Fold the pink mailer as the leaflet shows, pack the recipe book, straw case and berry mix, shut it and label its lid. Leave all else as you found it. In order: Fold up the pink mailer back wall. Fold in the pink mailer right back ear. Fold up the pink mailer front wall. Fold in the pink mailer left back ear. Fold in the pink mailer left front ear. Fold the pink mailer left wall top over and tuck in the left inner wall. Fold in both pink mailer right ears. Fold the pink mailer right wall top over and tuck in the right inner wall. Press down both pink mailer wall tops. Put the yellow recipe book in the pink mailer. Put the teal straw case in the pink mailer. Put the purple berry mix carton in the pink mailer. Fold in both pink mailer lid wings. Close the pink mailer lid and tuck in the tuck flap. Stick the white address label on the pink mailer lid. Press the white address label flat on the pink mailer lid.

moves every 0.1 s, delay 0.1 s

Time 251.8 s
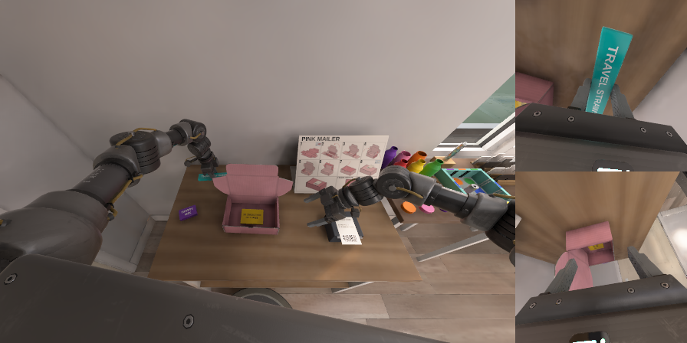C550 R548653326433574504494499400091e635582280 L446672388512599502493499600035e416579335

L444489468
L448495462500502499500
L470499451
L495499441499503500500
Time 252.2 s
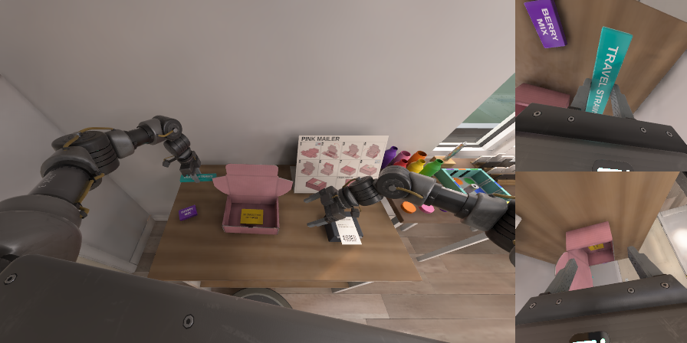C550 R548653326433574504494499400091e635582280 L429665379512599501495500600035e391575326

L514499434e467503474
L524499437499503500500e478503481
L538500447e496505495
L551501462499502499500e517508511
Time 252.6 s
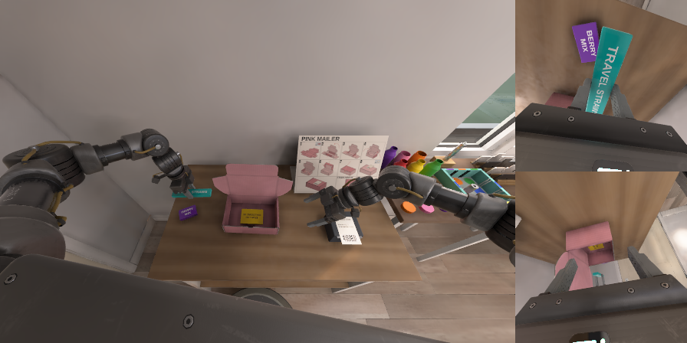C550 R548653326433574504494499400091e635582280 L428664354512599501498499600035e376576316

L562501478499502499500e536505526
L568501489500503500500e547504532
L569500496e556498535
L569501496500502500500e559500531
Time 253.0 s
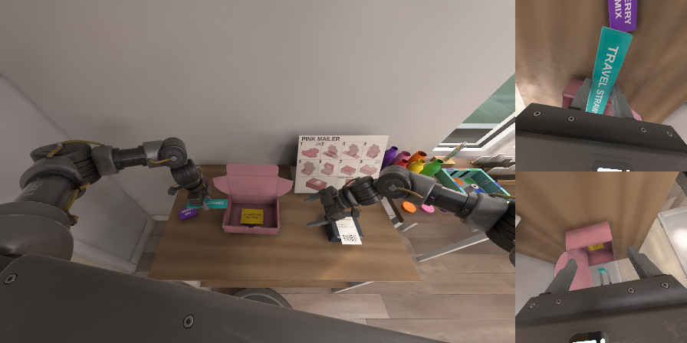C550 R548653326433574504494499400091e635581280 L450665343512599500501500600035e388578323

L567500496500502500500e560502526
L567501496e563498523
L568500497500502500500e566497519
L564500497500502500500e562498513
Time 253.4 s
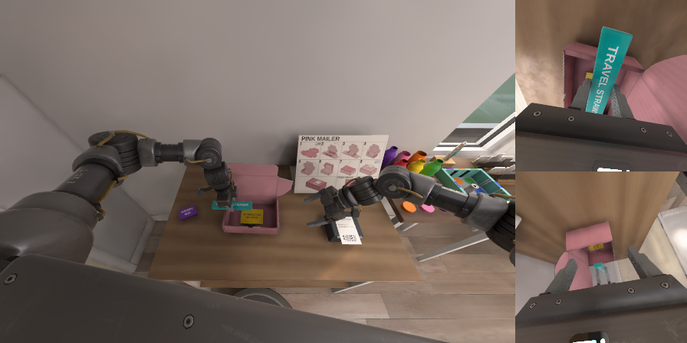C550 R548653326433574504494499400091e635581280 L477665341512599500503500600035e412578334

L543500497
L518499499
hold
hold
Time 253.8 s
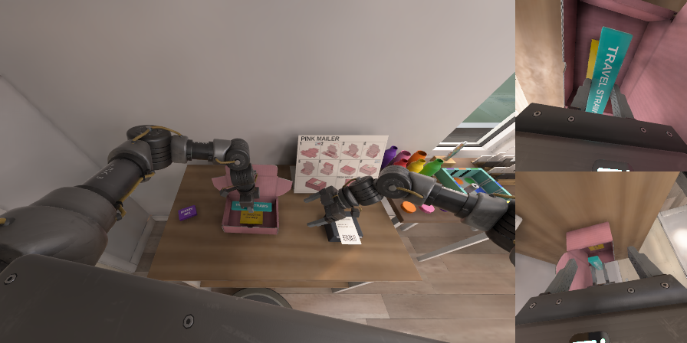C550 R547653326433574504494499400091e634581280 L494665340511599499505500600035e428578337

hold
hold
L501517496
L499534492
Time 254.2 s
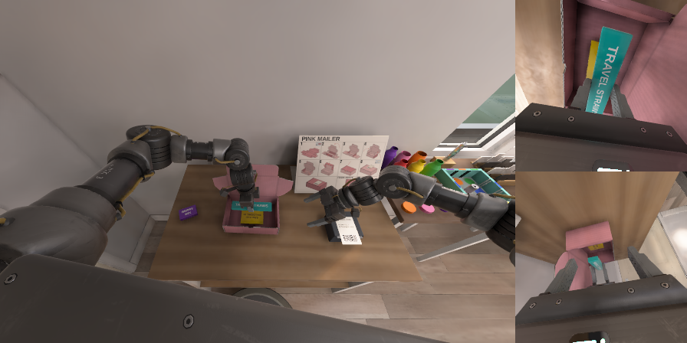C550 R548652326433574504494499400091e635581280 L494665340512599499505500600035e429578337

L498546492
L498545497
L500537499
L500527500
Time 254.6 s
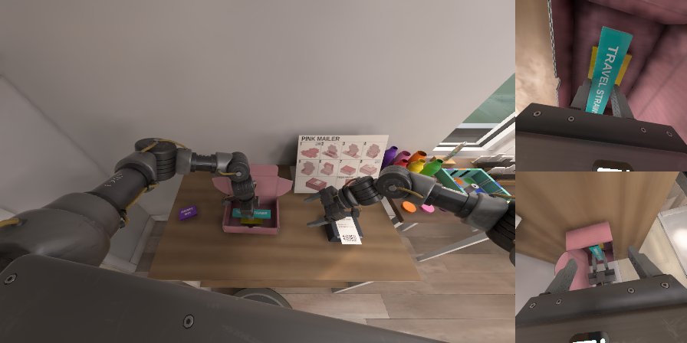C550 R548652326433574504494499400091e635581280 L494680338512599499505500600035e430588334

L501513500
L500505500
hold
hold
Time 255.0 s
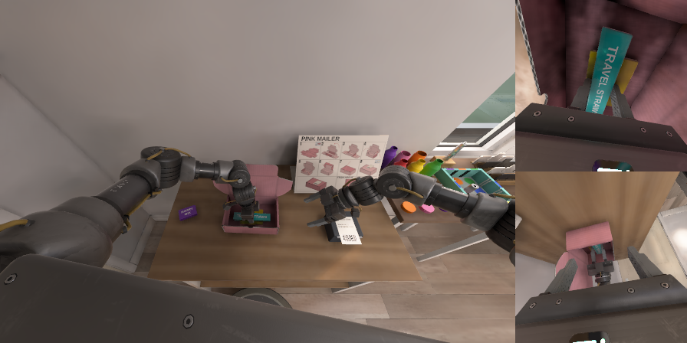C550 R548653326433574504494499400091e635581280 L494687338512599499505500600035e431592332

hold
L499500500500500500540
hold
hold
L500500500
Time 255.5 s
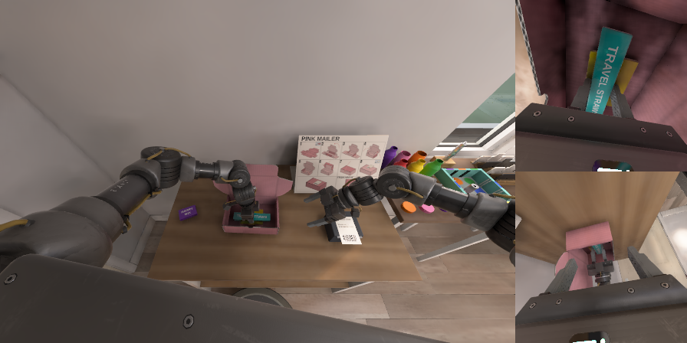C550 R548653326433574504494499400091e635581280 L494687338512599499505500600039e431592332

hold
hold
hold
hold
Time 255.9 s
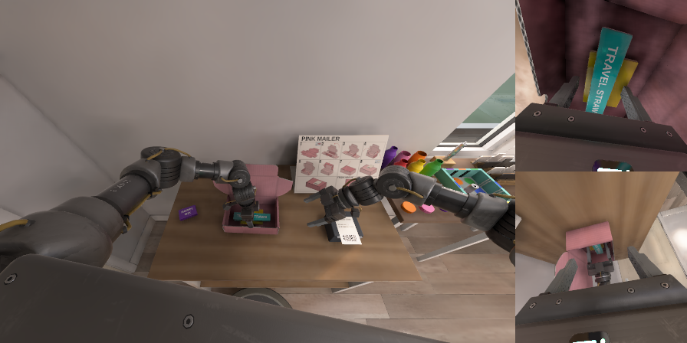C550 R548653326433574504494499400091e635581280 L494688338512599499505500600075e431592332

L500489500
L500468500e495479509
L495452501e488468512
L485448501500498500500
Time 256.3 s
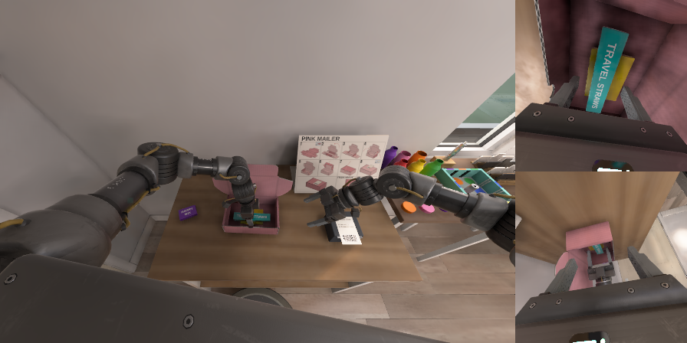C550 R548652326433574504494499400091e635581280 L494680338512599500505500600075e430589333

L469460502500495500500
L452478504499492500500
L439492505499491500500
L434499505499490500500
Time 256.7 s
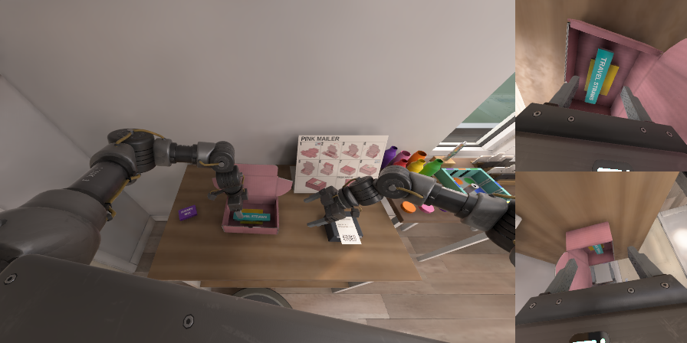C550 R548653326433574504494499400091e634581280 L480667339512599500498500600075e417579336

L434500505500490500500
L434500505500490500500e443490476
L435499505500490500500e446487474
L435499506500490500500
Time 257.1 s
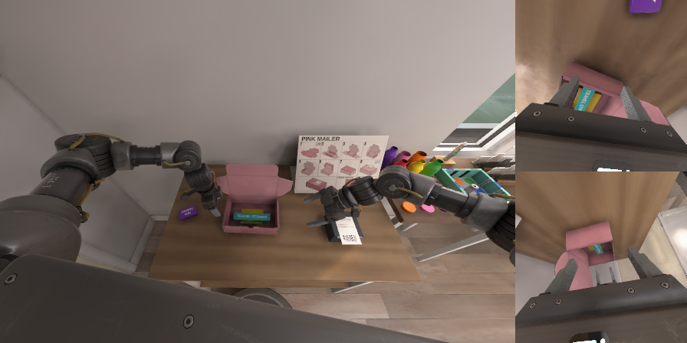C550 R548653326433574504494499400091e635582280 L454667342512599502484500599075e394577328

L436503505500490500500
L437511505500489500500
L440521505500489500500
L445531505500489500500
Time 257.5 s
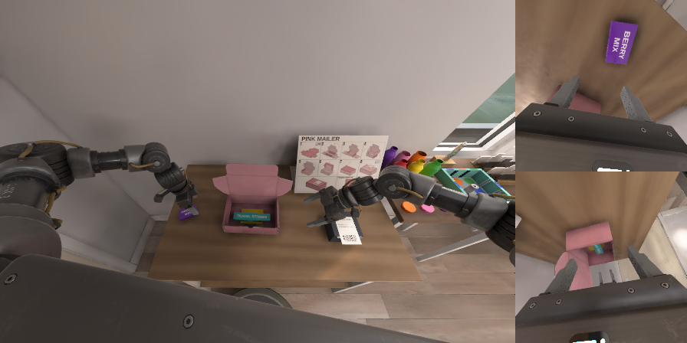C550 R548653326433574504494499400091e635582280 L430669344512599503470500595075e375573316

L458529503500492500500
L478516502
hold
L501500500
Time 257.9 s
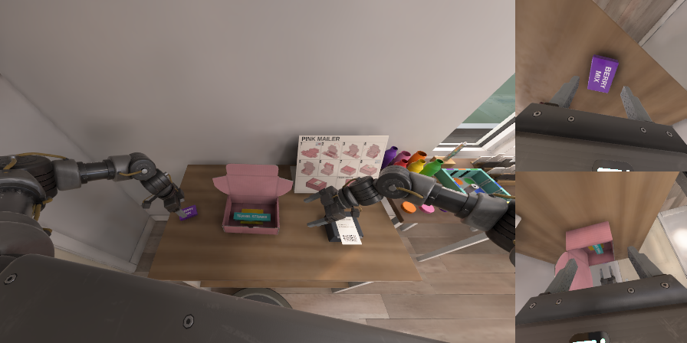C550 R548653326433574504494499400091e635581280 L416678345512599504462501592075e369576308

hold
hold
hold
L501515501
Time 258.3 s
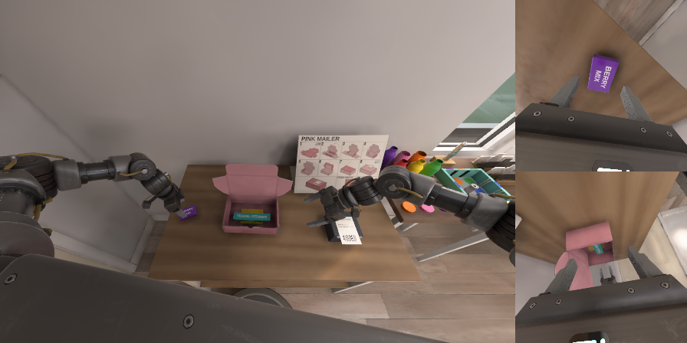C550 R548653326433574504494499400091e635581280 L416678345512599504462500592075e368576308

L503529502e511514506
L504535501e514518507
L503528502e511514505
L502516500
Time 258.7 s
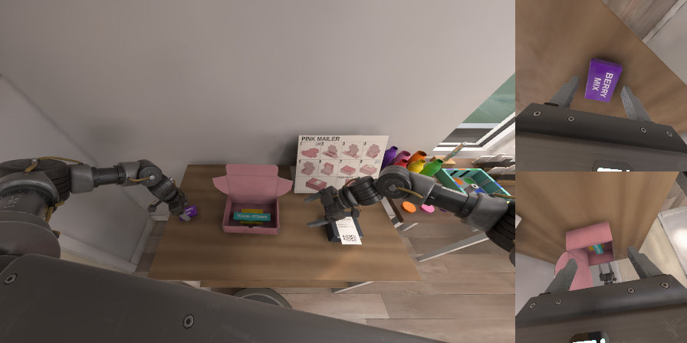C550 R548653326433574504494499400091e635582280 L417688346512599504462501593075e372580310

L501506499
hold
hold
hold
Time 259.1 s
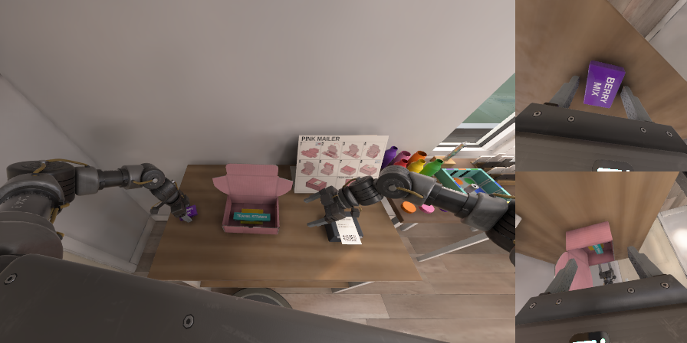C550 R548652326433574504494499400091e635581280 L417691346512599504462500593075e374583311

L500500501500500500472
hold
hold
hold
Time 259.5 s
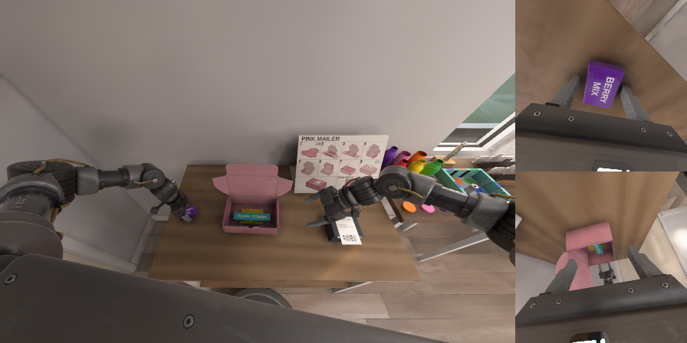C550 R548653326433574504494499400091e635581280 L417691346512599504462500593066e374583311

hold
hold
L500488500
L500468500
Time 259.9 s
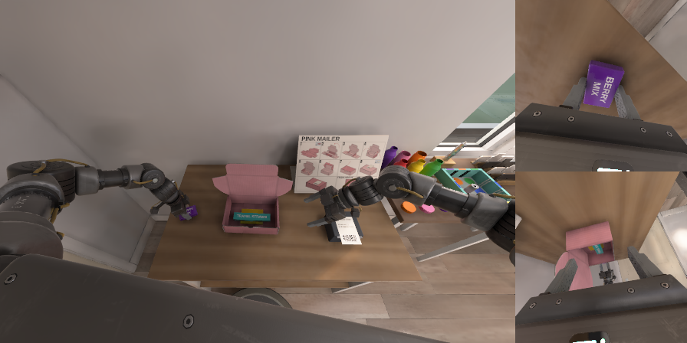C550 R548653326433574504494499400091e635581280 L417691346512599504462500593050e374583311

L501450499
L504443497
L516450493500503500500
L535466486500506500500
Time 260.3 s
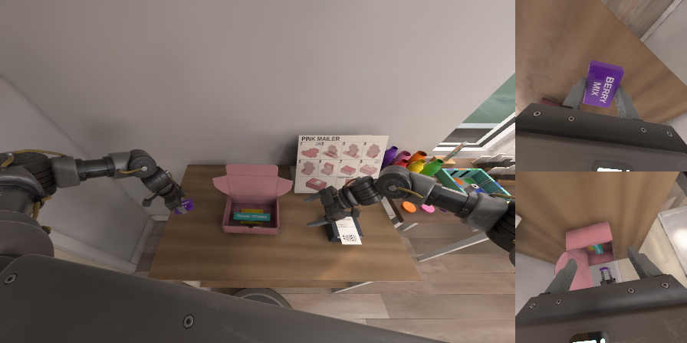C550 R548653326433574504494499400091e635581280 L418675345512599505462500592050e369574309

L552482483499509501500e522499523
L562492485499511500500e535504532
L565497492500511500500
L566499496500511500500
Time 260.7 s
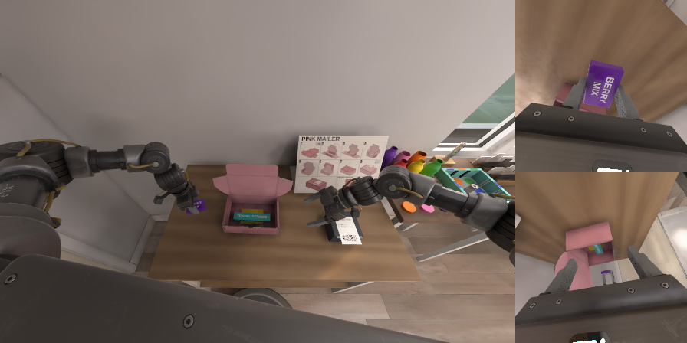C550 R548653326433574504494499400091e635581280 L438665339512599503474500597050e375572316

L567499501500511500500
L566500502500511500500
L566501502500511500500
L566501502500511500500e562504523
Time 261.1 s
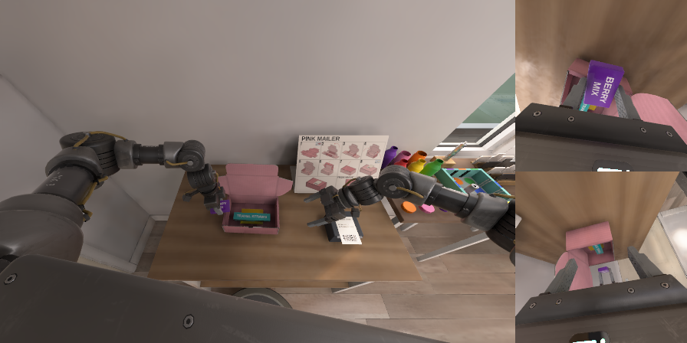C550 R548652326433574504494499400091e635581280 L464665339512599502489500599050e396576329

L565501502500510500500e563501519
L565500502500510500500
L552499502500508500500
L528499501500505499500
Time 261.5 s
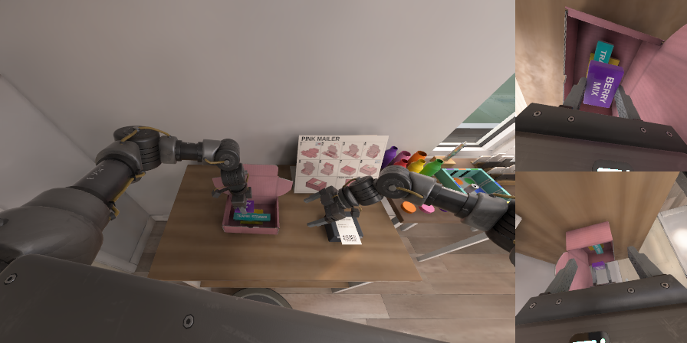C550 R548653326433574504494499400091e635581280 L490665340512599499503500600050e421578336

hold
L498500500
hold
hold
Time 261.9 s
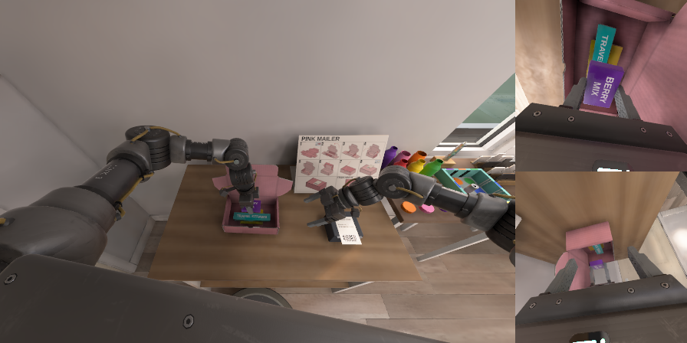C550 R548653326433574504494499400091e635581280 L494665340513599499506500600050e428578337

hold
L501514495
L500528491
L499538492
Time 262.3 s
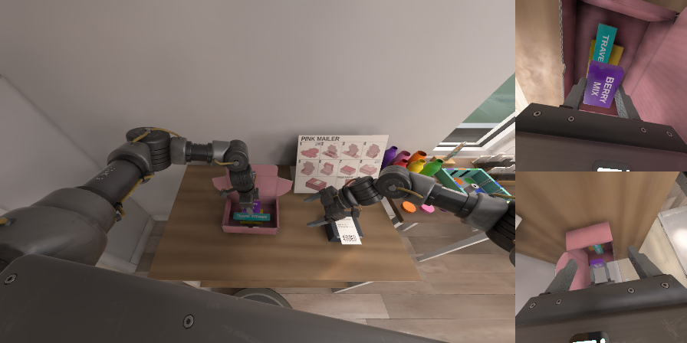C550 R548653326433574504494499400091e634581280 L494668339512599499506500600050e428579337

L499537497
L499531499
L500521500
L500511500
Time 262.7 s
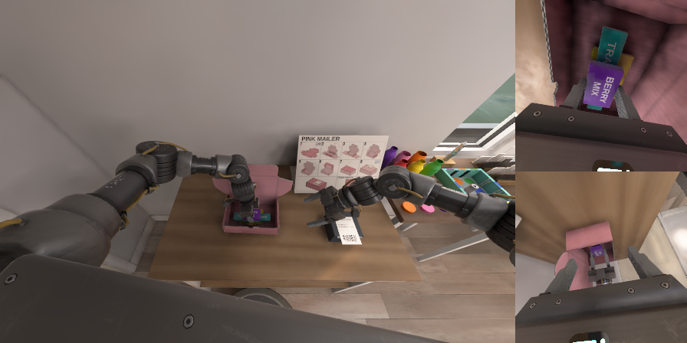C550 R548653326433574504494499400091e635581280 L494682338513599499506500600050e429588334

hold
hold
hold
R495486523500500503462 L500501500500500500516
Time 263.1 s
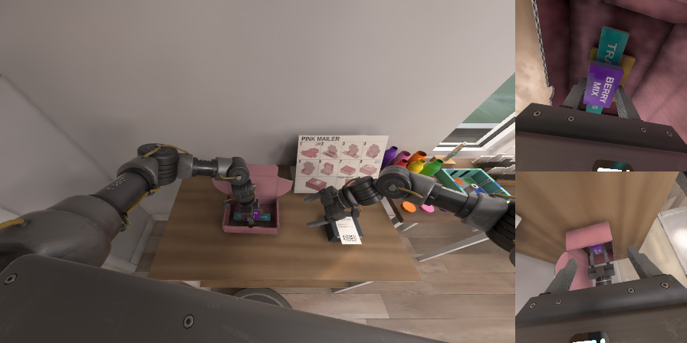C550 R548653326433574504494499400091e635581280 L494683338513599499506500600050e430590333

R491471546499500506500 L500497500
R488462561499500507500 L499477500
R486464560499500507500 L494455501500500499500e486471510
R482470553499500507500 L478449498500500493500e457469505
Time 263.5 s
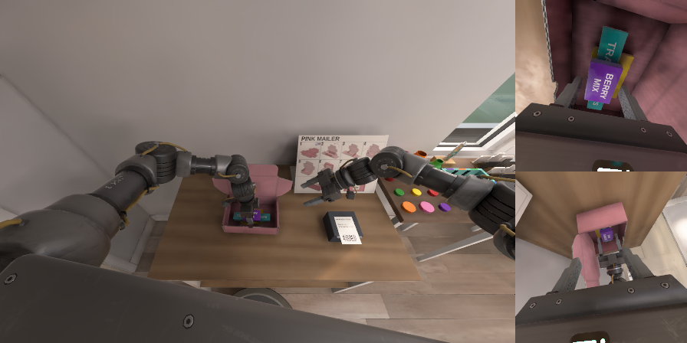C550 R545642343428569503494498400067e629578288 L494678338513599499506500600066e429589333

R477479543499500506500 L460457495499500487500
R468496526500501504500 L444469492498500482500
R459511512 L435476492498500480500
R456522502500501501500 L432481491498500479500
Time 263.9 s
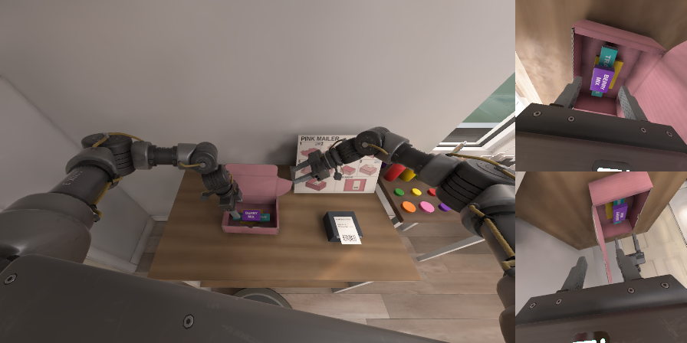C550 R535636358423563502494496400053e616575300 L478663336530595498506500600066e404579331

R457523500500500502500 L433482491499500478500
R459524500 L435482492499500478500
R462521501501500501500 L438480497499500478500
R474514501 L453476515499500480500
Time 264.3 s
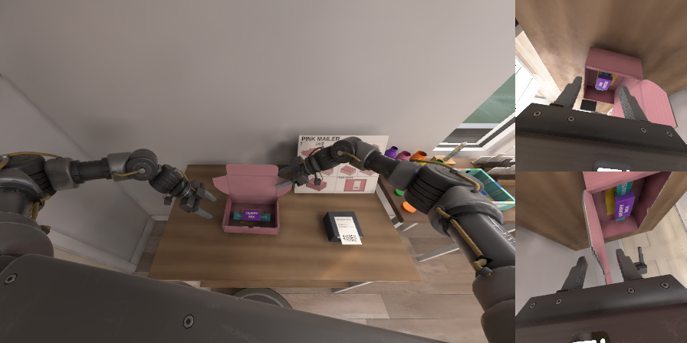C550 R518645358422562502495496400053e604582304 L452655333556583497506500600066e368575308

L471474535498500484500e489486489
L491473550498500488500e508492515
L505473556497500492500
L510474557497500493500
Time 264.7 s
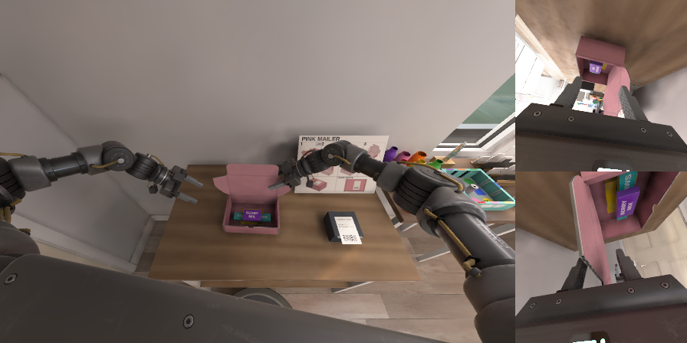C550 R513648359422562503494497400053e600585305 L442645347572569495506501600066e361569300

R500500499 L509476553498500494500
L504484535499500496500
L502493514
hold
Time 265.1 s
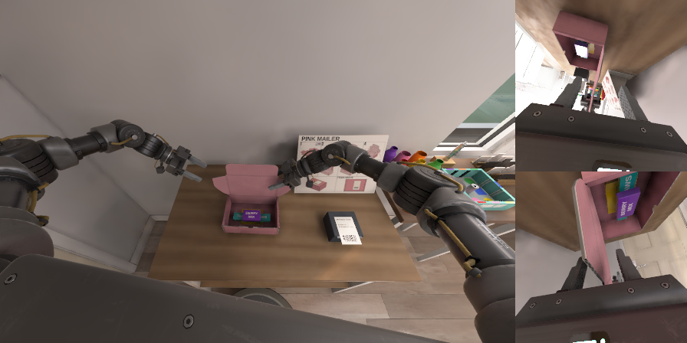C550 R513648358422562503494497400053e599585305 L445637364576564493506504600066e370569312

hold
hold
hold
R500500501
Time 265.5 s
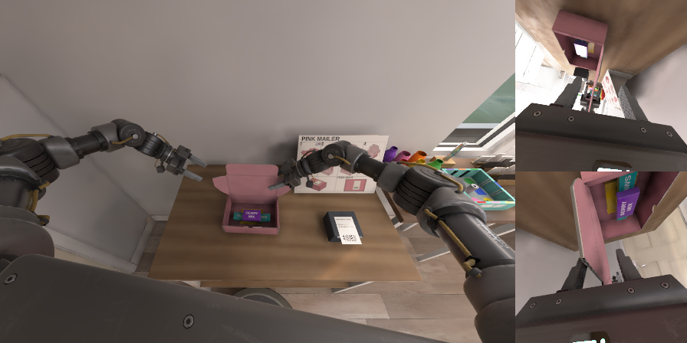C550 R513648359422562503494497400053e599585305 L445637365576564493506503600066e370569313

R500500502 L499501500
L499501500
hold
hold
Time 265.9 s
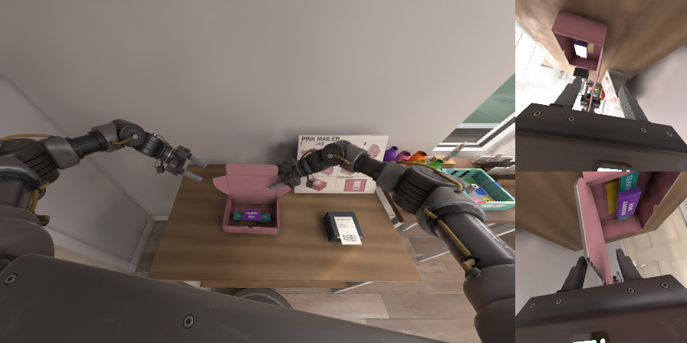C550 R513648359422562503494497400053e599585305 L444638365576564493506504600066e370569312

R499500500500500501460 L500500500500500500486
R499500500500500501460
R500500499500500500460
R500499499500500500464
hold
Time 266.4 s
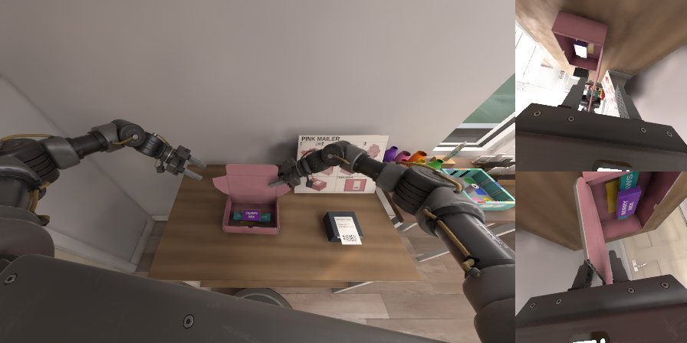C550 R513648359421561503494497400022e599585305 L444638365576564493506504600052e370569312

hold
L500501503
L500504521
L502509539
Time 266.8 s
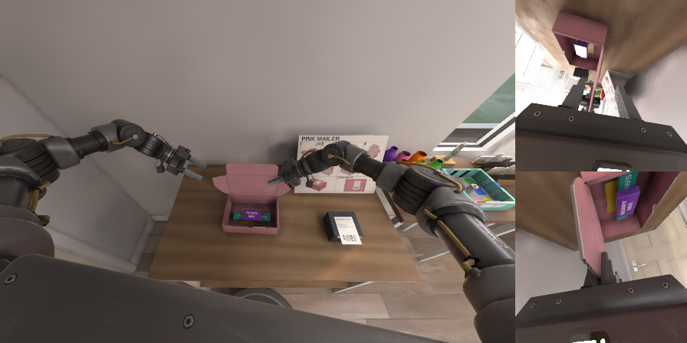C550 R513648359421561502494497400003e599585305 L444638365576564493506504600052e371569313

R500502501 L510517541500499498500
R501503501 L518524530500499497500
R501504500 L524531509500499496500
R501505499 L527530493501500495500
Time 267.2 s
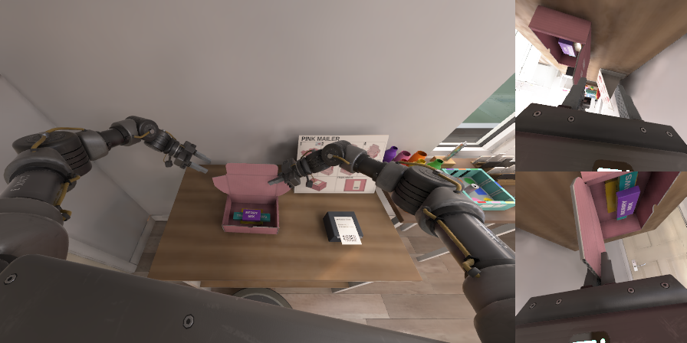C550 R513648359421561502494496400003e598585305 L447644378578562493506504600052e384572323

L521522477
L512509468
L508501464
L512499463e474503478
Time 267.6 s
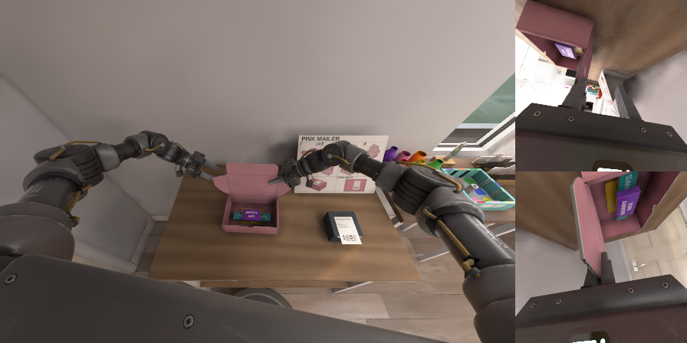C550 R513648359421561503494497400003e599585305 L456652372580559493506503600052e384580320

L520499467e483503484
L528499474499500499500e493505491
L535499485
L537500495
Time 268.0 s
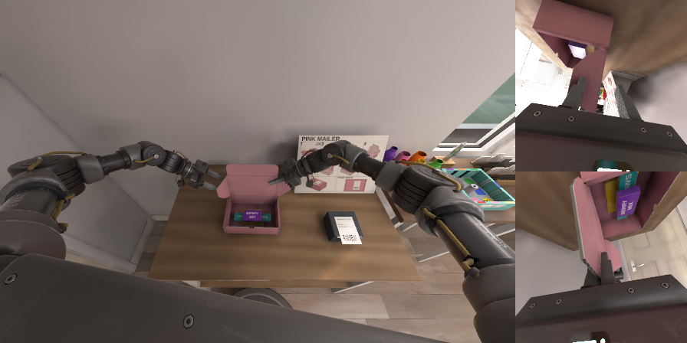C550 R513648359421561501496497400003e599585306 L462652359580559494506502600052e377582314

L536500505
L531501511
L520500510
L508501505
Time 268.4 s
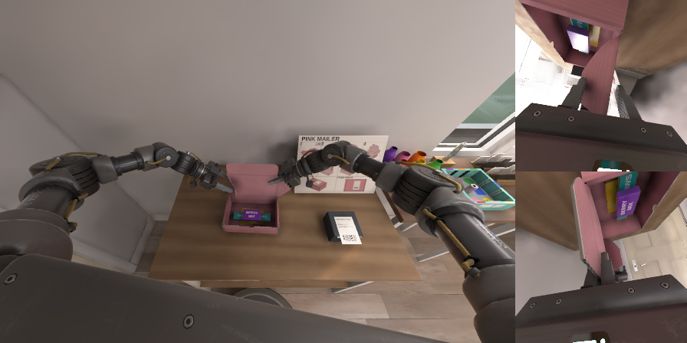C550 R513648360421561503494497400003e599586306 L475652359581559493506503600052e383585318

hold
hold
hold
L501500501500500500460
